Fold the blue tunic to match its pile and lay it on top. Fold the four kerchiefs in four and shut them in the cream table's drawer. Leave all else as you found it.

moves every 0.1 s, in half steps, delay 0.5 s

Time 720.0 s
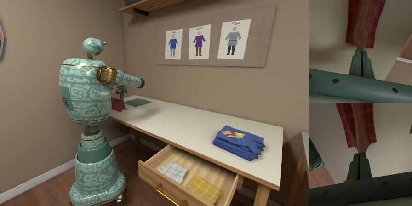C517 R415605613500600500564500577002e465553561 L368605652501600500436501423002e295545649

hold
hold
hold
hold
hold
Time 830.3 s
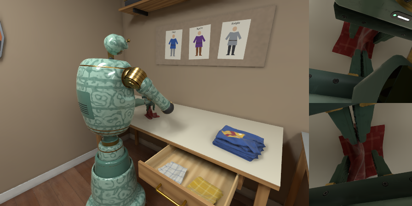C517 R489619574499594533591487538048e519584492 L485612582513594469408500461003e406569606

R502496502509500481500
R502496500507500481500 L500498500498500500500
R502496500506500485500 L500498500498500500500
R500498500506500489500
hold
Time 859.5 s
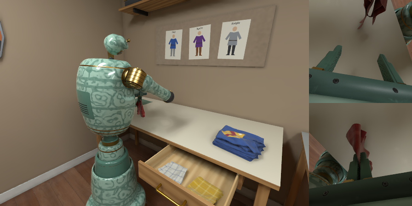C517 R465597559493598516592500538003e521569508 L452609591523581446408500461079e368570609

R500480498500500498500e503486510 L493468475473500488492
R498478498 L494466473471500488500
R500476500 L494464471469500488493
R500476500 L494466471469500488500
R500478498 L494466473471500488496
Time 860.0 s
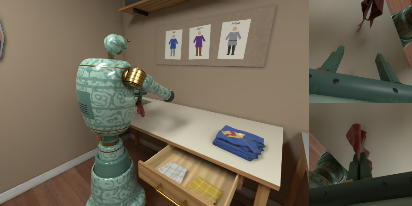C517 R465595559493598516592500538003e522567509 L452606588526575439408501461069e366570609

R500482500 L495472479477500491500
R500488500 L496480485483500494500
R500494500 L497490492490500497500
L499496496
hold
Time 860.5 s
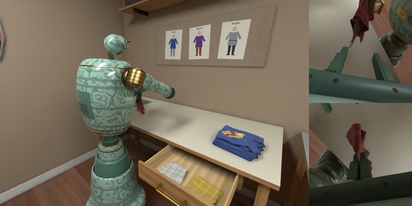C517 R465589559494598516592499538003e523561512 L450597581533552421408500461050e361572606

hold
L501504496
L501510492
L502516488
L502520484
L502522484
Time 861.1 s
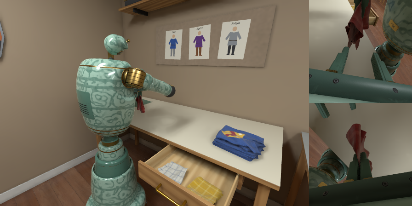C517 R465587559494598516592499538003e524559513 L450594579535544417408500461050e360573606

L502522484
L502522484500502500500
L502522484
L502522484
L502520484
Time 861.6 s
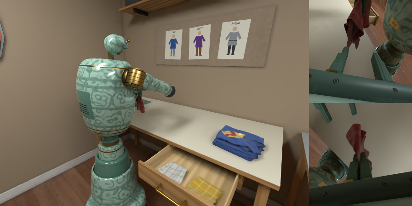C517 R465587559494598516592499538003e524560513 L450598576535544417408500461050e361575604

L504518482
L507518481
L509516481
L511512481
L514508484
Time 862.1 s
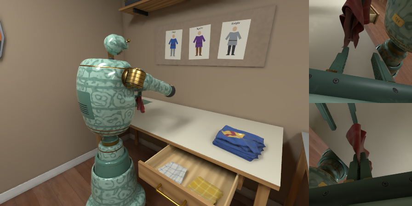C517 R465587559494598516592499538003e524560513 L451604572534544417407500462050e361579601

L518502490
L521494497
L520488501
L514480502
L506476499
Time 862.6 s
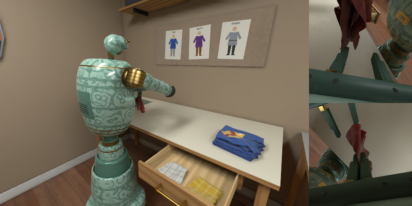C517 R465587559494598516592499538003e524560513 L453609567534544417407500462050e364582599

R498498498 L502474498
L502474498
L502478498
L502482498
hold
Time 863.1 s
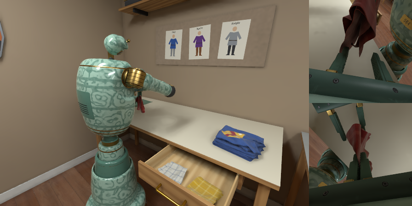C517 R465587559494598516592499538003e524560513 L458606566534544417408500462050e368582600

hold
hold
hold
hold
hold
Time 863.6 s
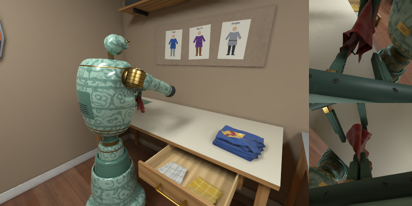C517 R465587559494598516592499538003e524559513 L459601566534544417408500462050e368580602

hold
L501498496
L503498492500500500497
L504498486
L504498482
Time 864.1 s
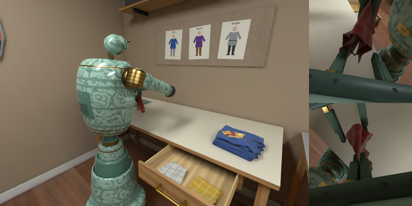C517 R465587559494598516592499538003e524559513 L459600566534544417408500462050e368580602

L504500482
L504500482500498500490
L503500482
L500500484500500500488
L500502484
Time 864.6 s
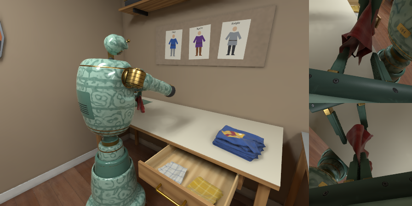C517 R465587559494598516592499538003e524559513 L459600565534544417408500462047e368581602

L500506486500500500495
L499510490
L499512494500500500497
L499512496
L498510498
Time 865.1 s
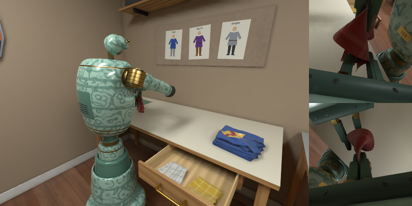C517 R465587559494598516592499538003e524559513 L460600560535544417408500461025e369583600

hold
hold
hold
hold
hold
